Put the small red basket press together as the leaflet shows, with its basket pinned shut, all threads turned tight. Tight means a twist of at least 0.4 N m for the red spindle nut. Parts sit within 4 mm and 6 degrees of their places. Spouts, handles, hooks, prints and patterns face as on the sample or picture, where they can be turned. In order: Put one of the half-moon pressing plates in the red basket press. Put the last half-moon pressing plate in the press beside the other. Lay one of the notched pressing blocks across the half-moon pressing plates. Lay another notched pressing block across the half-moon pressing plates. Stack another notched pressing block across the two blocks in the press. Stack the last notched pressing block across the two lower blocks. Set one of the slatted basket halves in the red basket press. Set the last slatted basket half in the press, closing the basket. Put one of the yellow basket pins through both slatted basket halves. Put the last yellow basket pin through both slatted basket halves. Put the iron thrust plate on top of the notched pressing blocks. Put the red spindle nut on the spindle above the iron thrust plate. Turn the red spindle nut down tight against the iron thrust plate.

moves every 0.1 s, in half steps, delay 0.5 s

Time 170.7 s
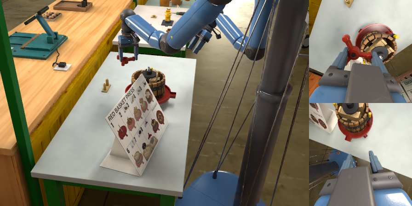C532 R556685683449584480463500593051e627660631 L470688655499600501593500537071e521639594

L584502503
L565508502
L535514502
L511518500
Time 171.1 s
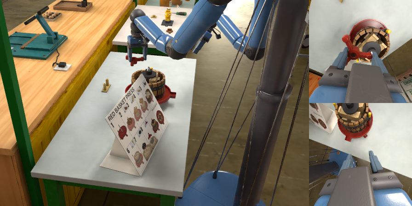C532 R556685684450584480463500593051e627660631 L484689655499600500593501537071e528643591

L500512500
hold
hold
hold
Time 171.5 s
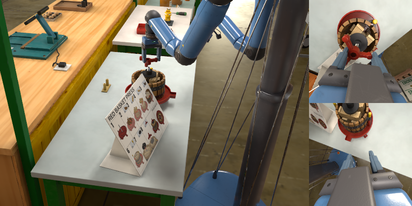C532 R557685683449584480463500593051e627660631 L501690656499600500593501537071e538649587

L501500503
L501504504
L501508503498502499500
L500510500
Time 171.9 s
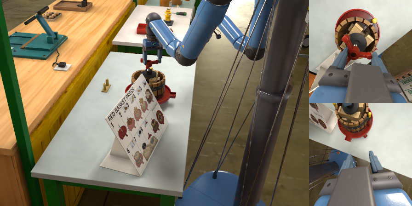C532 R556685684450584480463500593051e627660631 L501693656500600500593500537071e539649587

L500512500500500500500
L500512500
hold
hold
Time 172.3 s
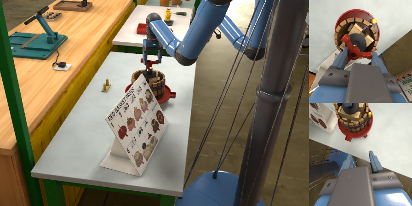C532 R557685684449584480463500593051e627660631 L502693657499600500593500537071e539649587

hold
L501504496500520500500
L503504492500542500500
L502504488500564500500
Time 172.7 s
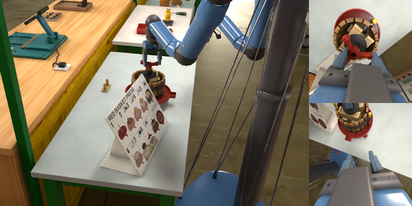C532 R557685683449584480463500593051e627660631 L501695657500600500593500536071e538649587

L501502485500582500500
L499502485500592500500
L497502484500594500500
L494500487500592500500
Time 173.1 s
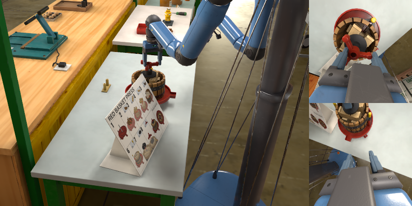C532 R557685683449584480463500593051e627660631 L502695656500600500596500527071e539649587

L491500488500592500500
L489500490500592500500
L488498492500588500500
L489498494500572500500
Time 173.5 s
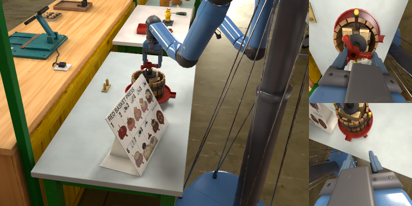C532 R557685683449584480463500593051e627660631 L501696653500600500594500465071e539650585

L492498497500552500500
L496498499500528500500
hold
hold
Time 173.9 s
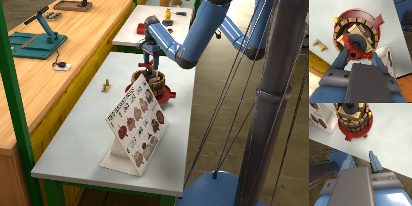C532 R557685683449584480463500593051e627660631 L499696651500600500550500413071e539651583

L502498501500500500523
hold
hold
hold
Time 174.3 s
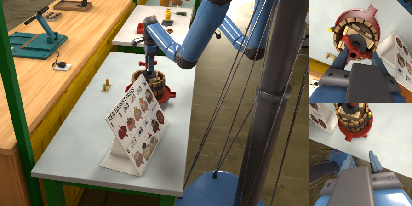C532 R556685684449584480463500593051e627660631 L498696650500600500519500402071e539651583

hold
hold
hold
hold
hold
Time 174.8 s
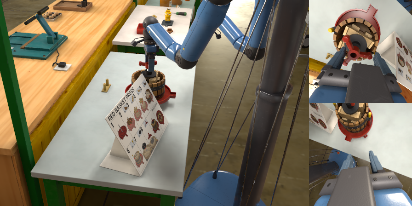C532 R556685684449584480463500593051e627660631 L498696650500600500519500402093e539651583

L516502502501492504500
L537502503502482511500
L562504486504474518500
L572506466507466522500
L549510447510464520500
L508508435508464518500
L472506443509464510500
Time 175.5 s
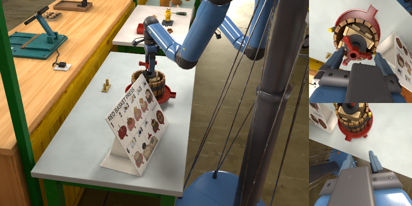C532 R556685684450584480463500593051e627660631 L499696651499600500522500402094e540651582

L450506463508464501500
L435506498507464498500
L435504534507464498500
L464504564507462498500
